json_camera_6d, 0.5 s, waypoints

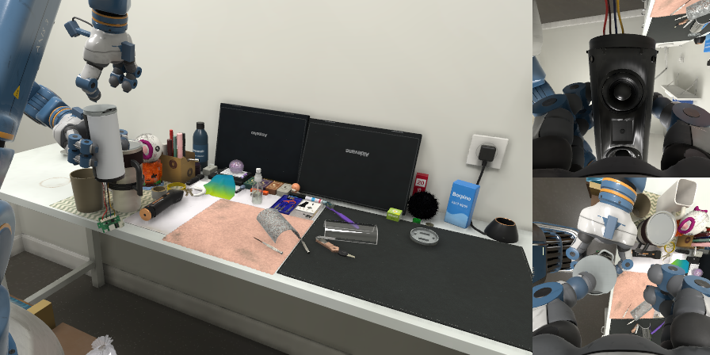R -311 -178 762, -25 79 55, 33 -47 82, 55, tips 0 -40 111, 15 38 112, -15 38 111. L -325 -61 779, 80 46 -38, 54 -27 80, 51, tips 0 39 115, 18 -35 117, -13 -35 117. Camera 473, 5 -93 -36
{"right": {"position": [-0.311, -0.178, 0.762], "rotation": [-0.911, -0.386, 0.144, 0.328, -0.470, 0.820], "gripper": 0.055, "thumb": [0.000, -0.040, 0.111], "index": [0.015, 0.038, 0.112], "middle": [-0.015, 0.038, 0.111]}, "left": {"position": [-0.325, -0.061, 0.779], "rotation": [-0.258, 0.847, 0.465, 0.536, -0.275, 0.798], "gripper": 0.051, "thumb": [0.000, 0.039, 0.115], "index": [0.018, -0.035, 0.117], "middle": [-0.013, -0.035, 0.117]}}

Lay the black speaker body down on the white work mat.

{"right": {"position": [-0.291, -0.191, 0.757], "rotation": [-0.904, -0.395, 0.166, 0.352, -0.466, 0.811], "gripper": 0.070, "thumb": [0.000, -0.047, 0.115], "index": [0.015, 0.046, 0.117], "middle": [-0.015, 0.045, 0.116]}, "left": {"position": [-0.325, -0.061, 0.779], "rotation": [-0.261, 0.845, 0.466, 0.535, -0.275, 0.799], "gripper": 0.036, "thumb": [0.000, 0.010, 0.102], "index": [0.017, -0.012, 0.108], "middle": [-0.014, -0.012, 0.108]}}
